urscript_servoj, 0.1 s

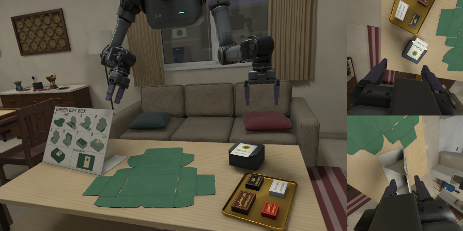R joints 10 30 -36 111 -34 -89 -3, 459 -204 306, 45 -26 -85, 85 -16 50, 50. L joints 13 7 23 88 8 -102 -32, 464 457 284, 0 0 -100, 0 -100 0, 94. Torso joints 726. Base. Camera 1462 448 545, -90 -32 -29, -31 95 -10
servoj([0.1740, 0.5238, -0.6283, 1.9380, -0.5977, -1.5452, -0.0506]) # right
rq_move(120) # right
servoj([0.2182, 0.1266, 0.4060, 1.5296, 0.1328, -1.7815, -0.5532]) # left
rq_move(0) # left
set_torso([0.726])
set_base([0.000, 0.000, 0.0000])

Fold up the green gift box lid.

servoj([0.2334, 0.5686, -0.7116, 1.8606, -0.5693, -1.4660, -0.0055]) # right
set_base([0.000, 0.000, -0.0002])
